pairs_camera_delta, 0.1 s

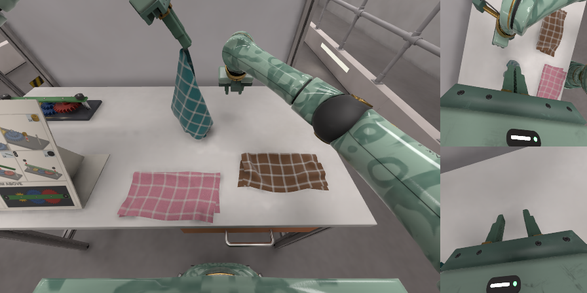R 52 -216 624, 2 15 99, 100 -1 -1, 40. L -83 -251 383, 47 44 76, 3 86 -52, 2. Base. Head 0 52. Camera 1326, 0 -62 -79

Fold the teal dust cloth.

R: position x=+0 y=+0 z=+0 | L: position x=+4 y=-21 z=-28 rotation rx=-3.0 ry=+6.5 rz=-3.8 grip=+2 | base forward=+0 left=+0 turn_left=+0.0
